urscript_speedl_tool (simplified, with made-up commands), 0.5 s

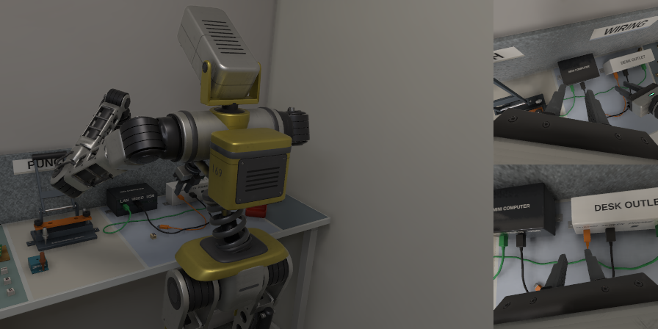R -193 615 1473, -34 88 34, 71 0 70, 33. L -386 439 1383, -6 88 48, 99 0 13, 37. Base. Camera 707, 3 32 95, 100 -8 0

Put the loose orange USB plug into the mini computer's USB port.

right: speedl(in_tool([-0.075, -0.108, -0.058, 0.34, -0.01, -0.62]), a=5)
right: rq_move(168)
left: speedl(in_tool([0.000, 0.000, 0.000, 0.00, 0.00, 0.00]), a=5)
left: rq_move(168)
set_base([0.000, 0.000, 0.000])
